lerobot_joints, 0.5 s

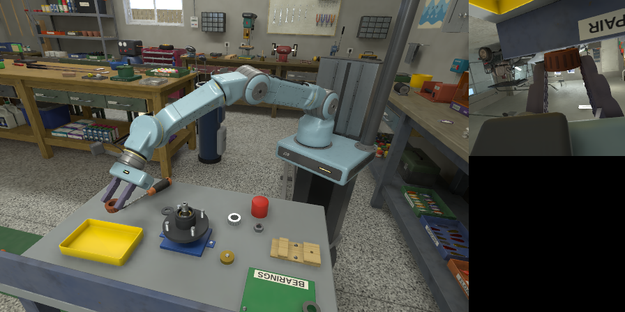R joints 6 69 -11 46 59 35 97, 900 -69 137, 76 24 -61, -31 95 -2, 33. Torso joints 578. Camera 1024 470 505, -63 -63 -46, -72 70 3
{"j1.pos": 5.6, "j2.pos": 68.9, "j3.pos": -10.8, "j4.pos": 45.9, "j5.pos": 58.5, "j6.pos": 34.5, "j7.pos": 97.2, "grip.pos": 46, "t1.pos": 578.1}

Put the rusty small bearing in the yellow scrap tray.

{"j1.pos": 8.2, "j2.pos": 79.9, "j3.pos": 1.3, "j4.pos": 38.9, "j5.pos": 77.7, "j6.pos": 6.3, "j7.pos": 94.5, "grip.pos": 0, "t1.pos": 578.2}
